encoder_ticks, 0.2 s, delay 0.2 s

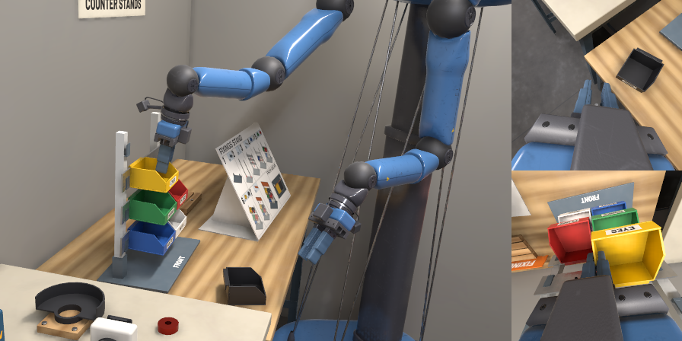R joints -16 51 46 -9 -91 -121, 712 -73 269, 14 -13 -98, 69 73 0, 7. L joints 8 -12 105 0 -50 -13, 506 274 140, 67 9 -73, -3 -99 -15, 21. Torso joints 781. Base. Camera 1274 1125 695, -55 -78 -30, -83 55 8
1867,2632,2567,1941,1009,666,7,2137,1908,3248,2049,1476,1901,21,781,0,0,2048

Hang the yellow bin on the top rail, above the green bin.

1868,2631,2583,1947,996,663,21,2099,1940,3213,2066,1448,1884,32,781,0,0,2048
